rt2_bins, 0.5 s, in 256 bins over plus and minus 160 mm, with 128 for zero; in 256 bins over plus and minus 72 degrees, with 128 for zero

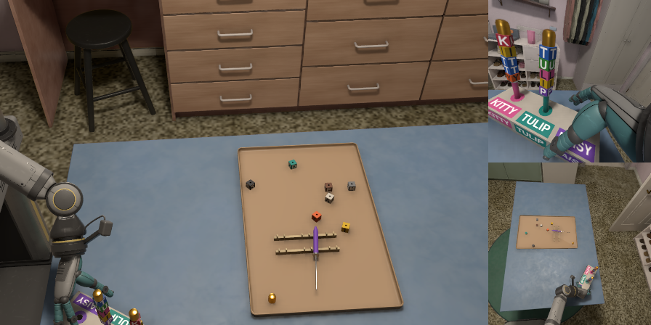R 477 442 902, 30 46 -84, 84 -54 0, 81, tips 13 -11 103, 18 87 105, 3 90 105. Base. Camera 1036 684 1852, -70 5 -71, 7 100 0

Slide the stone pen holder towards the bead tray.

0 128 130 128 128 128 128 0 128 128 128 128 128 128 128 128 128 128 128 128
